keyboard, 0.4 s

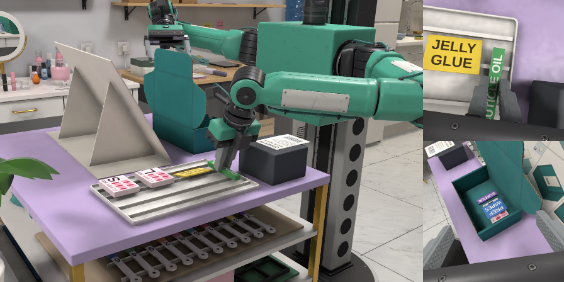R -124 188 1436, 20 62 -76, -97 1 -25, 110. L 36 373 1003, -21 93 31, 83 0 56, 14. Base. Camera 406, 1 30 95, 100 -3 0

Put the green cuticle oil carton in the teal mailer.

L> r38 w1 x14
